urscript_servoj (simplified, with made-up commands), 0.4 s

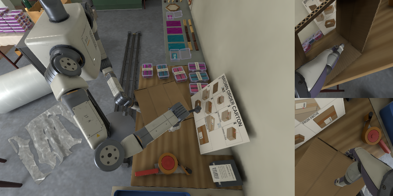R joints 44 57 -57 94 78 -79 110, 496 -270 967, -12 75 -65, 11 -64 -76, 87, tips 15 -4 124, 21 98 125, 4 98 125, -12 98 121, -27 96 106. L joints 2 -2 -68 83 -37 -68 79, 324 -135 785, 6 -9 -99, -100 0 -6, 30, tips 56 -104 75, 27 -144 97, 4 -154 101, -17 -144 99, -40 -123 85. Torso joints 853. Base. Camera 356 -630 1719, 2 56 -82, 99 -10 -5
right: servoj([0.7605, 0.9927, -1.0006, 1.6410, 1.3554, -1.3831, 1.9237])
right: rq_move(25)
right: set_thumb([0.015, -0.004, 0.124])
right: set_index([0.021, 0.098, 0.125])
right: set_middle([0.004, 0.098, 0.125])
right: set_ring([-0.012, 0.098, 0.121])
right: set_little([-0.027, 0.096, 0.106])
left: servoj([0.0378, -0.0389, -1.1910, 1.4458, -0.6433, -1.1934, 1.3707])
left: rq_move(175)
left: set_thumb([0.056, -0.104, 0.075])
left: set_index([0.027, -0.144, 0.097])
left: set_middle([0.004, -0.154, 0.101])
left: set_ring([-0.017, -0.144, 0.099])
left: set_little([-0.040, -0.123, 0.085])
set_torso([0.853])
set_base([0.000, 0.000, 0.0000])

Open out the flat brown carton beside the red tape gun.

right: servoj([0.8166, 0.9028, -1.0132, 1.8028, 1.3148, -1.4765, 2.1627])
right: rq_move(30)
right: set_index([0.021, 0.096, 0.125])
right: set_middle([0.005, 0.096, 0.125])
right: set_ring([-0.012, 0.097, 0.121])
right: set_little([-0.028, 0.098, 0.106])
left: servoj([0.0737, -0.0336, -1.2687, 1.3642, -0.6888, -1.1682, 1.4739])
left: rq_move(214)
left: set_thumb([0.057, -0.103, 0.075])
left: set_index([0.027, -0.144, 0.096])
left: set_middle([0.009, -0.141, 0.114])
left: set_ring([-0.015, -0.141, 0.103])
